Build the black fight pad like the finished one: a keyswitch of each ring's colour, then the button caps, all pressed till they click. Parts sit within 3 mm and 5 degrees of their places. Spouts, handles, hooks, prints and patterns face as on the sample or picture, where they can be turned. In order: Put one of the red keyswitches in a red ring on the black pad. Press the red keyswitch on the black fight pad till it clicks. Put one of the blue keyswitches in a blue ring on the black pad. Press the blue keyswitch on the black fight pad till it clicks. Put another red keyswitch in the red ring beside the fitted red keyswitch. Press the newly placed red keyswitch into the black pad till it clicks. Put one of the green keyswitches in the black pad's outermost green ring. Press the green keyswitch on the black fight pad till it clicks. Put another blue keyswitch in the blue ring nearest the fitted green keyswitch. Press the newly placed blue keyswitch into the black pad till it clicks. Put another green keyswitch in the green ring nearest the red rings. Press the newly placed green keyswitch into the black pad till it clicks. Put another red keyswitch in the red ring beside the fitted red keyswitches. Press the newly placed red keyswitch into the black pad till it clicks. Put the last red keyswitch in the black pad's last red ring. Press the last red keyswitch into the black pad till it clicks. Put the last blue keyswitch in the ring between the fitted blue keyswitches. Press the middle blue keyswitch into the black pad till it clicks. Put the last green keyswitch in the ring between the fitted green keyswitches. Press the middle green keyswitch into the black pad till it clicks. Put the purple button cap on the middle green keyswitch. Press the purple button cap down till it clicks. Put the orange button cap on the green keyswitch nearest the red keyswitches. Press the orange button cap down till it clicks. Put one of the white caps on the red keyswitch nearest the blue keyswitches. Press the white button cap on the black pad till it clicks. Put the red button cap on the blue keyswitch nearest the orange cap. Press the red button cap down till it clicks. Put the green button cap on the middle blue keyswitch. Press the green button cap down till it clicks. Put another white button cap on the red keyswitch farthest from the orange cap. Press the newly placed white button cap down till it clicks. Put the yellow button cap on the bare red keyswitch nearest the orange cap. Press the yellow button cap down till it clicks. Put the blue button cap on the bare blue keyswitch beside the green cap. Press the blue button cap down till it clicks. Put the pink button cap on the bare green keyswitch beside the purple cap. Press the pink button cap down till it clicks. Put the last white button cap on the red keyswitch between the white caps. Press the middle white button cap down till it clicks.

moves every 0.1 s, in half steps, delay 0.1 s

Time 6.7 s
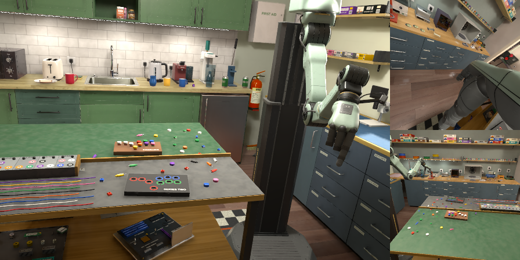C519 R631588461500600500456500410081t520487647i520621650m508553590r487548580e645583559

B516501565
B516502564
B516501560
B515501556
R498502499 B514501554
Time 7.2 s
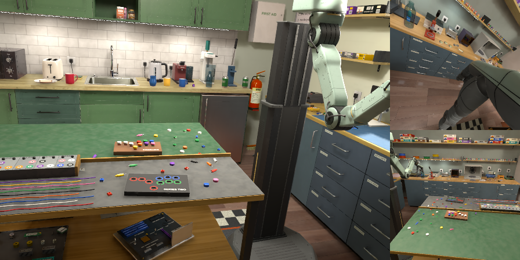C519 R677588455500600500478500402081t520487647i520621650m508553590r487548580e666583553

B513501553
B512501549
R499502502 B512501545
B511501542
B510501538
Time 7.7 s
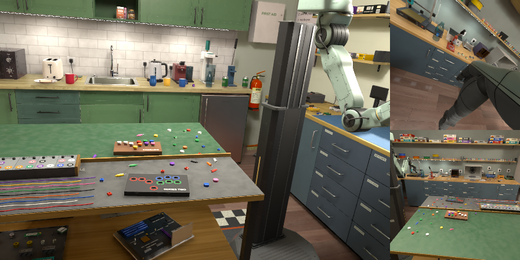C519 R712588458500600500497500400081t520487647i520621650m508553590r487548580e683583552

B508501534
B507501530
R499500502 B506501526
B506501521
R498502499 B504501516
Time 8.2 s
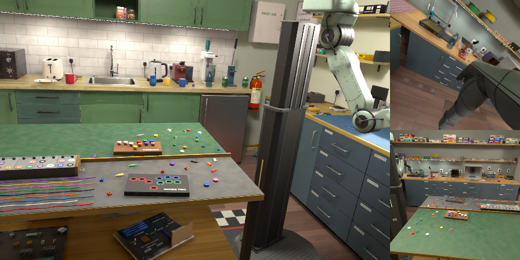C519 R734588463500600500509500400081t520487647i520621650m508553590r487548580e693583553

R497502497 B503501512
B502501508
hold
B501501499
B504501495
